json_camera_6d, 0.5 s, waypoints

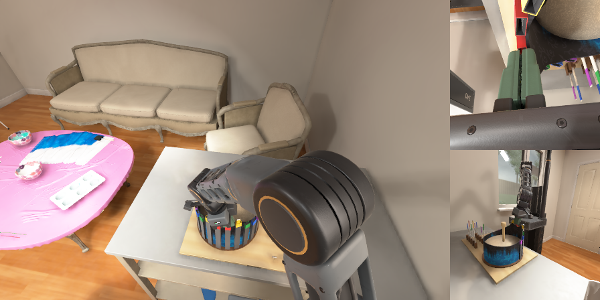R 9 228 654, 32 71 63, 3 -67 74, 1. Base. Camera 1574, 0 -75 -66
{"arm": {"position": [0.009, 0.228, 0.654], "rotation": [-0.948, 0.215, 0.234, 0.032, -0.667, 0.744], "gripper": 0.001}, "base": [0.000, 0.000, 0.000]}

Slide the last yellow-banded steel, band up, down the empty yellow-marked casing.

{"arm": {"position": [0.009, 0.229, 0.655], "rotation": [-0.948, 0.215, 0.233, 0.033, -0.665, 0.746], "gripper": 0.020}, "base": [0.000, 0.000, 0.000]}
